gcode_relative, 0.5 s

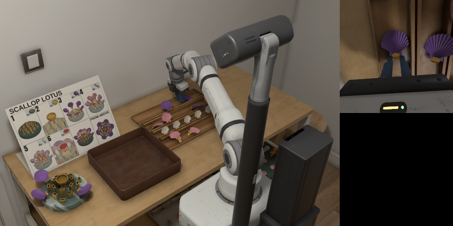R 729 -307 26, 0 -17 -99, -100 1 0, 17. Base. Camera -575 844 1205, 62 -52 -59, -64 -77 0

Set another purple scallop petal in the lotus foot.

G91 G1 X-5.8 Y2.0 Z17.7 A0.0 B0.3 C0.0 S8.0
